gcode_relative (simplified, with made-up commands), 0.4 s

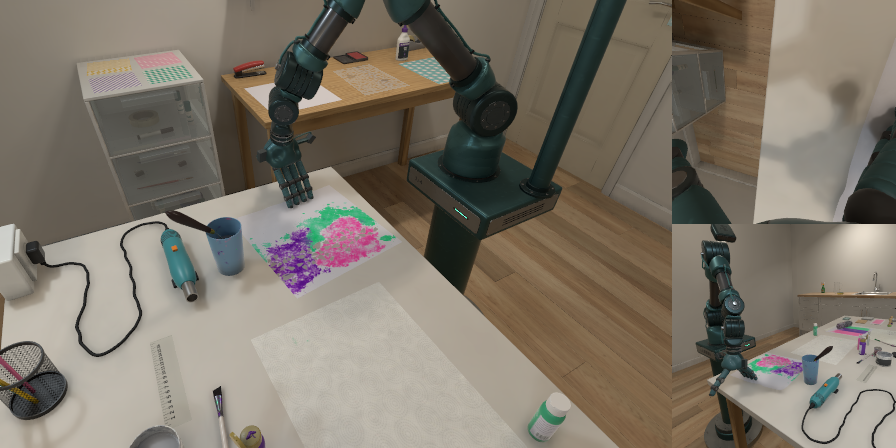R 516 -230 20, 4 -20 -98, -18 96 -20, 126, tips 0 -103 124, 35 103 128, 12 103 129, -12 101 129, -35 103 128. Camera 860 700 667, -39 -67 -63, -87 49 2

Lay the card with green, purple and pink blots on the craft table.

G91 G1 X-2.4 Y-42.6 Z-0.7 A-0.2 B0.1 C-3.5 S126.1
M100 (middle) 0.0 -0.7 -1.2
